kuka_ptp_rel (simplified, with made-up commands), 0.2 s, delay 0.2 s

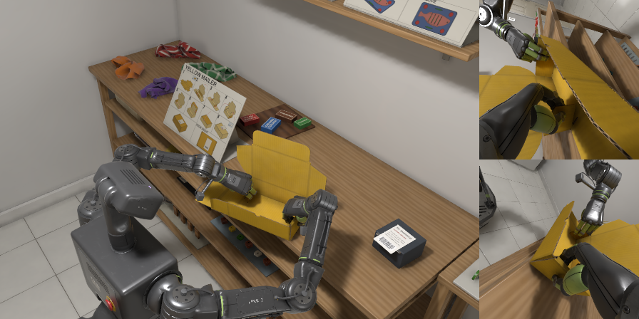R joints 75 29 -51 69 96 -85 -77, 587 -126 885, 33 9 -94, -27 96 -1, 13, tips 16 37 122, 23 66 125, 6 65 125, -10 41 61, -21 40 56. L joints 86 44 -81 108 59 -51 -15, 569 104 882, 62 16 -77, -28 96 -2, 0, tips 18 -45 121, 26 -58 125, 7 -53 123, -10 -43 56, -22 -42 51. Torso joints 266. Base. Camera -303 -823 2022, 53 59 -61, 74 -67 0

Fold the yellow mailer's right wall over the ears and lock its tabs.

R: PTP_REL {A1 0.08, A2 0.02, A3 0.01, A4 -0.07, A5 0.05, A6 -0.07, A7 -0.02}
R: GRIP(0.2)
R: SET_thumb({thumb_x -0.1, thumb_y 2.8, thumb_z -1.2})
R: SET_index({index_x -0.2, index_y -1.5, index_z -1.2})
R: SET_middle({middle_x -0.7, middle_y -1.9, middle_z -1.1})
R: SET_ring({ring_x 0.1, ring_y -0.2, ring_z -1.6})
